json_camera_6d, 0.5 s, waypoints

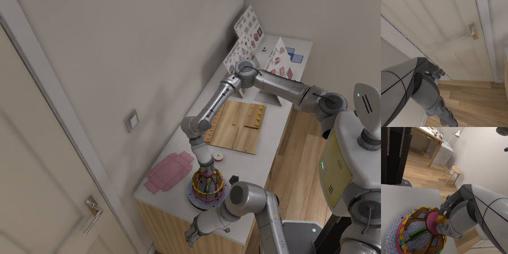R 78 194 1316, 7 67 74, 42 65 -63, 17, tips 15 32 134, 27 66 136, 6 65 135, -11 45 62. L 58 340 908, 7 68 73, 97 -21 9, 104, tips 9 10 133, 25 -112 135, 6 -113 135, -11 -113 131. Base. Camera 1310, -7 -68 -73
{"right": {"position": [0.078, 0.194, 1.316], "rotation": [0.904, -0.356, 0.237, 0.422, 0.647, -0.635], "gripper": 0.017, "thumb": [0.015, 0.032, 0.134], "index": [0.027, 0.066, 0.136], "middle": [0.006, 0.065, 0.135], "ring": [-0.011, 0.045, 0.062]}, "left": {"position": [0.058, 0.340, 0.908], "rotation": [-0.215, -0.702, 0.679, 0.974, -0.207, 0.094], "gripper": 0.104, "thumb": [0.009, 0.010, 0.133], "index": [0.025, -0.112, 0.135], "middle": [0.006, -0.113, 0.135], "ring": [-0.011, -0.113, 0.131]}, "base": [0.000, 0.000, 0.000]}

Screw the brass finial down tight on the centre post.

{"right": {"position": [0.077, 0.194, 1.317], "rotation": [0.924, 0.229, -0.306, -0.375, 0.698, -0.610], "gripper": 0.002, "thumb": [0.017, 0.050, 0.128], "index": [0.025, 0.055, 0.133], "middle": [0.006, 0.059, 0.133], "ring": [-0.011, 0.046, 0.060]}, "left": {"position": [0.058, 0.339, 0.909], "rotation": [-0.215, -0.701, 0.680, 0.974, -0.207, 0.094], "gripper": 0.104, "thumb": [0.009, 0.010, 0.133], "index": [0.025, -0.112, 0.135], "middle": [0.006, -0.113, 0.135], "ring": [-0.011, -0.113, 0.131]}, "base": [0.000, 0.000, 0.000]}
